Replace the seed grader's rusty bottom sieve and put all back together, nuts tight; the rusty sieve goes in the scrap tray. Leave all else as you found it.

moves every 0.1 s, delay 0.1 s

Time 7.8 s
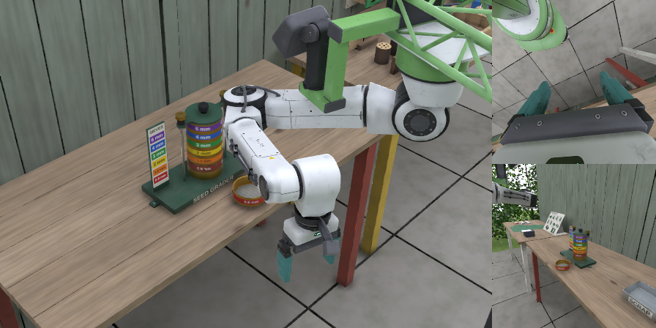C538 R537734466500600500412500452094e506689542

hold
R500497500
R500491500e500491500
R500483500e500483500
R500477500e500477500
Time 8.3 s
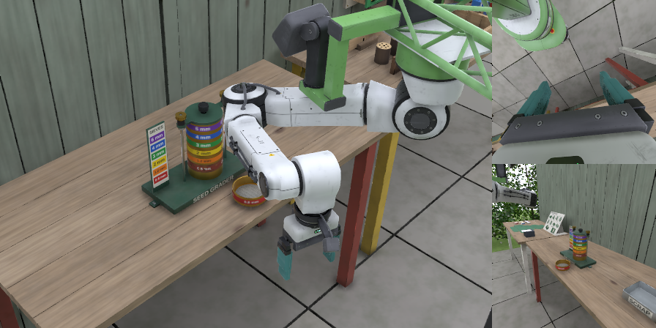C538 R537731466500600500412500452094e506687542

R500474500e500476499
R500474500e500476499
R500477500e500477500
R500479500e500478500
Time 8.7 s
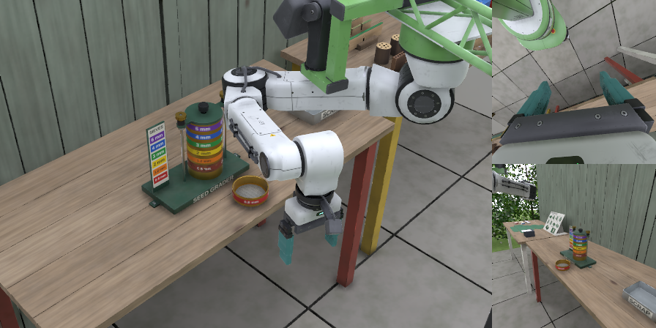C538 R537720466500600500412500452094e506677541

R501481500e500481500
R501486500e501485500
hold
hold
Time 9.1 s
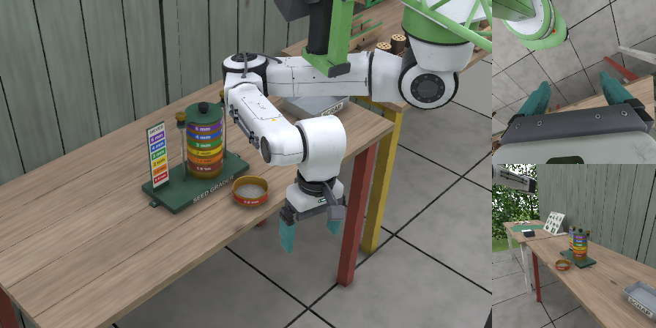C538 R537713466500600500412500452094e506669542

hold
hold
hold
hold
B504498503
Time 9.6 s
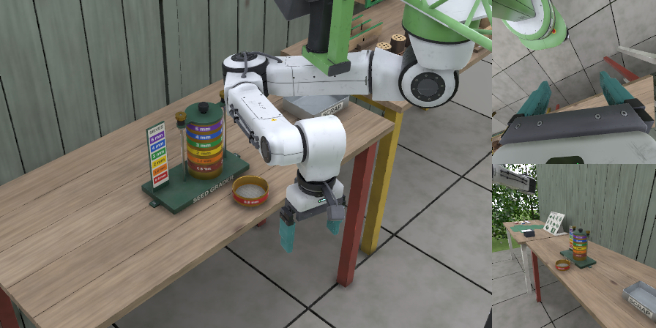C538 R537713467500600500412500452094e506668542

B509494507
B515490511
B521487515
B526484519
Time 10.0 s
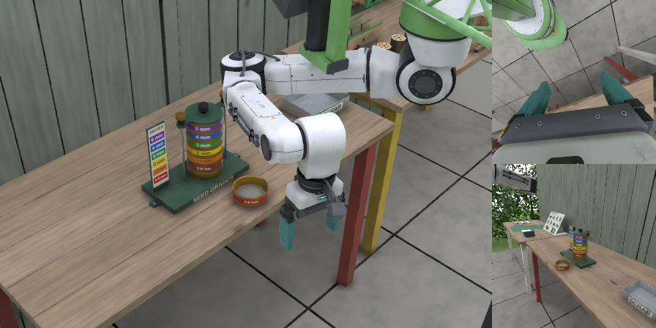C538 R537713469500600500413500451094e505668544

B531482522
B534479524
B537477526
B539477528
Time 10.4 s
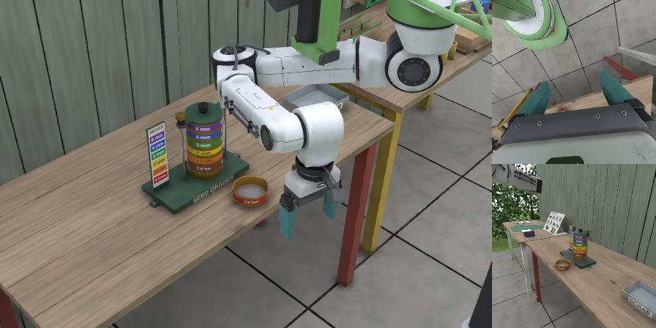C538 R537713478500600500417500445094e500668550

B540476529
B540476529
B539477528
B537478526
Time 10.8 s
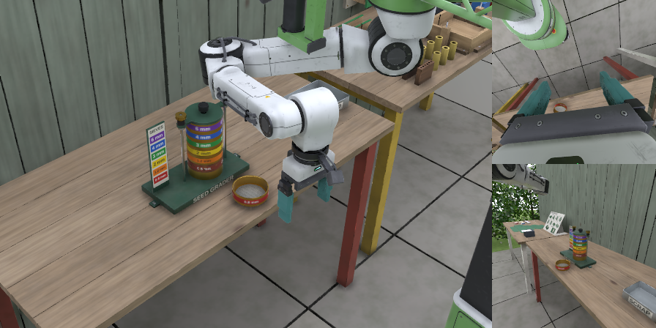C538 R536713490500600500422500438094e492668558

B534479524
B531481522
B526484519
B521488515
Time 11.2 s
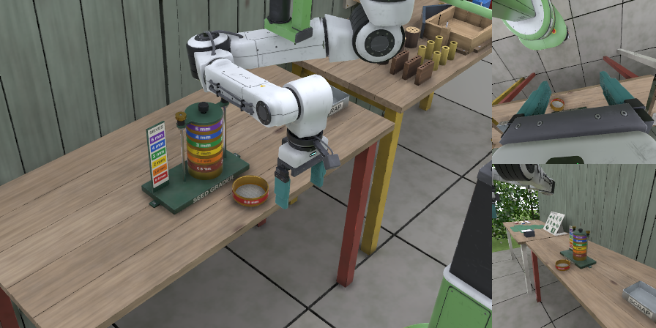C538 R534713500500600500427500432094e485668565

B515491511
B509494506
hold
hold
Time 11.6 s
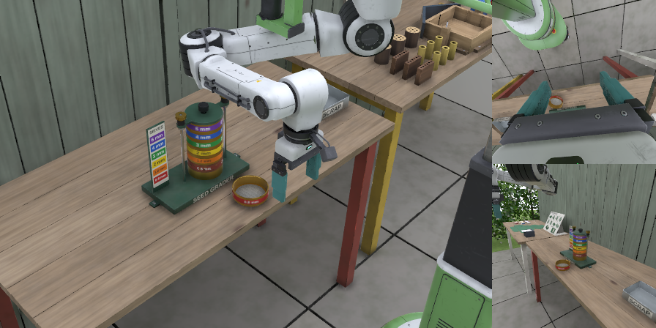C538 R533713505500600500429500429094e482668568

R499500500500501500460
R496501503500507500460e498493507
R492502505500513500460e498492511
R488502508500517500500e498494517
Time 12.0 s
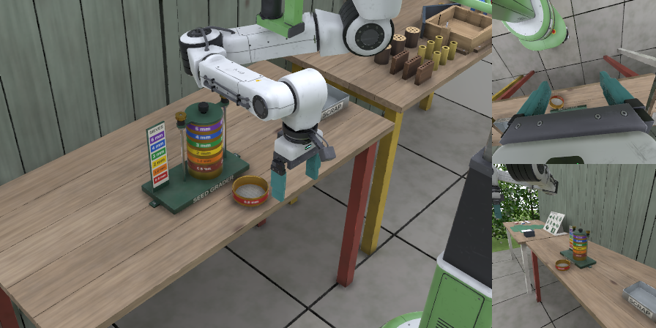C538 R532713506500600500426500432094e481667569

R484503510500519500460e498493521
R482503512500520500460
R481503514500519500466
R481503516500519500500
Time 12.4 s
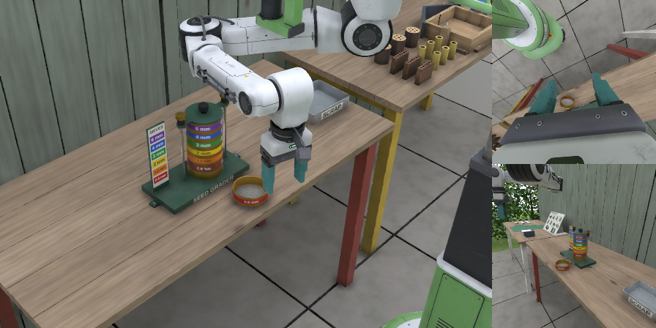C538 R526715510500600500411500455063e480665578

R481504517500519500500
R480504518500519500500
R480504519500519500500
R481504520500520500500
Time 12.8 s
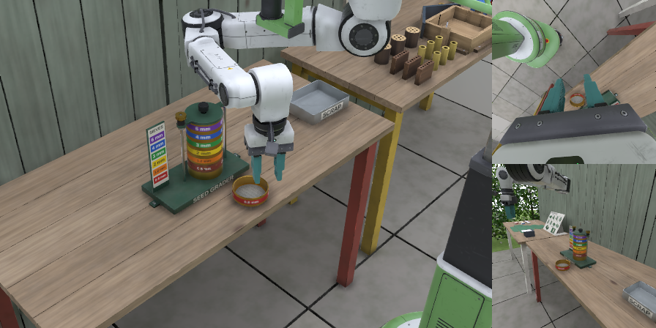C538 R517716517500600500402500483038e481666591

R481503521500520500500
R481503522500519500500
R482503523500519500500e510506530
R483503524501519500500e511507528
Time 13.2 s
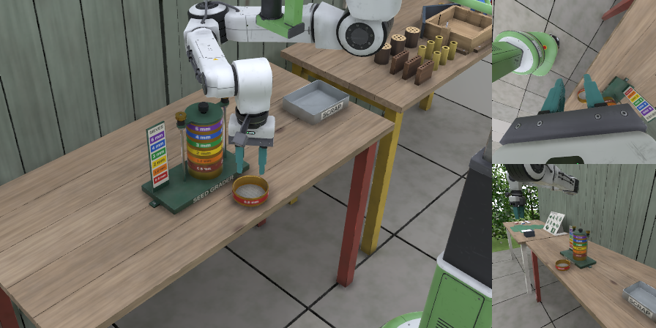C538 R508718526501600499401501512038e484667605

R483503524501519501500
R484503525500519501500
R484503525500519500500
R484502525500519500500
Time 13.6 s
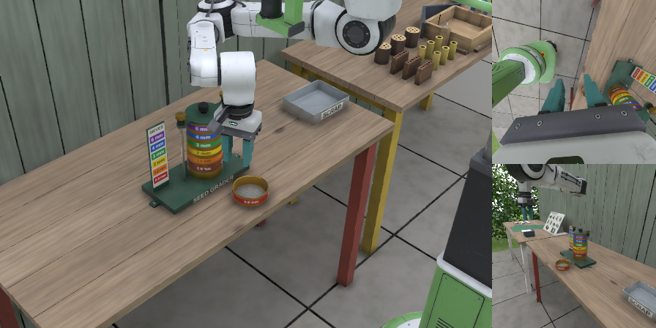C538 R501719537500600500409500540038e489670618

R484502525500520500500
R484502525500520500500
R484502525501519500500
R485502525501519500500
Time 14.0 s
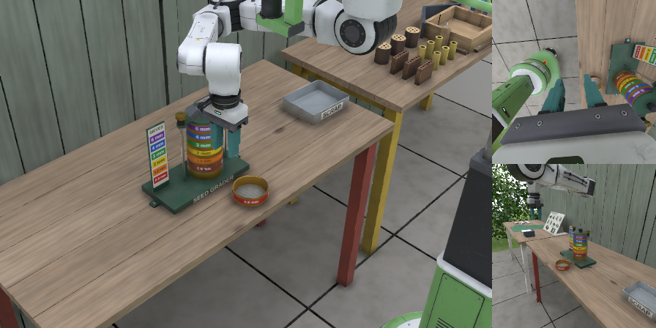C538 R494720548500600499425501566038e496671630

R485502526500519500500
R485502526500519500500
R485502525500519500500
R485502524500519500500e516505517
